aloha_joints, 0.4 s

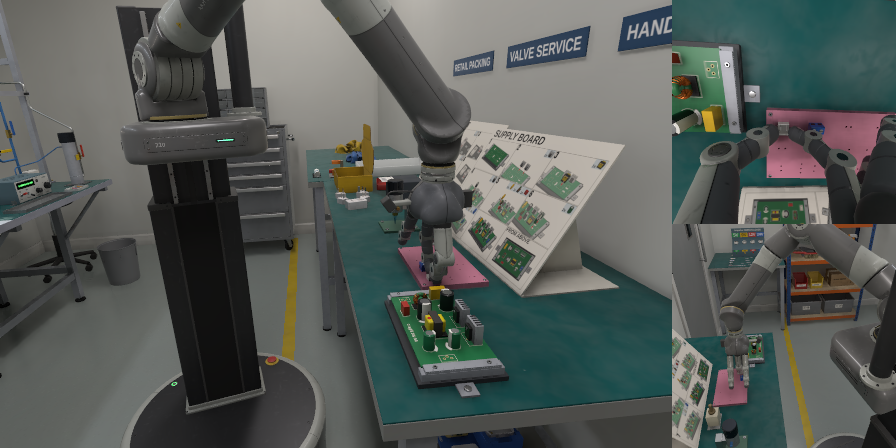R joints -27 58 31 96 -53 44 -98, 414 439 838, -3 1 -100, -97 23 3, 11, tips 0 -19 176, 30 123 159, 0 15 178, -30 120 161. Torso joints 845. Base. Camera 1007 62 1159, -91 28 -31, 31 95 -4
[-0.478, 1.016, 0.533, 1.681, -0.916, 0.770, -1.717, 0.07, 0.000, -0.019, 0.176, 0.030, 0.123, 0.159, 0.000, 0.015, 0.178, -0.030, 0.120, 0.161, 0.845, 0.000, 0.000, 0.000]

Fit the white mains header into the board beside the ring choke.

[-0.475, 1.007, 0.537, 1.684, -0.914, 0.777, -1.721, 0.00, 0.000, -0.003, 0.169, 0.030, 0.109, 0.169, 0.000, -0.008, 0.168, -0.030, 0.108, 0.170, 0.845, 0.000, 0.000, -0.001]
